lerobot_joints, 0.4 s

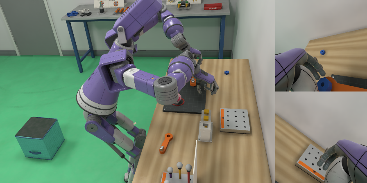R joints 126 56 -96 128 -123 86 -93, 489 -180 172, 0 0 -100, 97 -23 0, 45, tips 15 17 125, 24 77 125, 6 77 126, -10 40 66. L joints 140 39 -115 124 63 -86 114, 489 140 156, 0 1 -100, -89 -45 0, 40, tips 15 -19 124, 24 -73 125, 6 -74 126, -10 -40 66. Torso joints 408. Base. Camera 216 -1323 970, -6 83 -55, 99 -1 -12
{"right_j1.pos": 125.9, "right_j2.pos": 55.8, "right_j3.pos": -95.6, "right_j4.pos": 128.1, "right_j5.pos": -122.9, "right_j6.pos": 85.8, "right_j7.pos": -92.6, "right_grip.pos": 47, "right_thumb_x.pos": 15.3, "right_thumb_y.pos": 16.7, "right_thumb_z.pos": 124.6, "right_index_x.pos": 24.1, "right_index_y.pos": 77.1, "right_index_z.pos": 125.5, "right_middle_x.pos": 6.1, "right_middle_y.pos": 77.1, "right_middle_z.pos": 125.5, "right_ring_x.pos": -10.3, "right_ring_y.pos": 40.5, "right_ring_z.pos": 65.7, "left_j1.pos": 140.4, "left_j2.pos": 39.1, "left_j3.pos": -115.5, "left_j4.pos": 124.4, "left_j5.pos": 63.3, "left_j6.pos": -85.8, "left_j7.pos": 114.1, "left_grip.pos": 41, "left_thumb_x.pos": 15.4, "left_thumb_y.pos": -19.1, "left_thumb_z.pos": 123.9, "left_index_x.pos": 23.7, "left_index_y.pos": -73.5, "left_index_z.pos": 125.2, "left_middle_x.pos": 6.0, "left_middle_y.pos": -73.9, "left_middle_z.pos": 125.6, "left_ring_x.pos": -9.9, "left_ring_y.pos": -40.4, "left_ring_z.pos": 65.9, "t1.pos": 408.1, "forward.pos": 0.0, "left.pos": 0.0, "turn_left.pos": 0.0}

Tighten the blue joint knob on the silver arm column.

{"right_j1.pos": 126.1, "right_j2.pos": 55.8, "right_j3.pos": -95.4, "right_j4.pos": 128.2, "right_j5.pos": -122.6, "right_j6.pos": 86.0, "right_j7.pos": -92.6, "right_grip.pos": 47, "right_thumb_x.pos": 15.3, "right_thumb_y.pos": 16.6, "right_thumb_z.pos": 124.6, "right_index_x.pos": 24.1, "right_index_y.pos": 77.2, "right_index_z.pos": 125.5, "right_middle_x.pos": 5.9, "right_middle_y.pos": 76.4, "right_middle_z.pos": 125.5, "right_ring_x.pos": -10.3, "right_ring_y.pos": 40.5, "right_ring_z.pos": 65.8, "left_j1.pos": 137.9, "left_j2.pos": 29.3, "left_j3.pos": -113.4, "left_j4.pos": 114.5, "left_j5.pos": 75.7, "left_j6.pos": -99.7, "left_j7.pos": 138.0, "left_grip.pos": 31, "left_thumb_x.pos": 15.4, "left_thumb_y.pos": -23.1, "left_thumb_z.pos": 123.9, "left_index_x.pos": 23.7, "left_index_y.pos": -68.5, "left_index_z.pos": 125.2, "left_middle_x.pos": 6.0, "left_middle_y.pos": -67.9, "left_middle_z.pos": 124.6, "left_ring_x.pos": -9.9, "left_ring_y.pos": -40.2, "left_ring_z.pos": 65.4, "t1.pos": 406.5, "forward.pos": -0.2, "left.pos": -0.2, "turn_left.pos": 0.0}
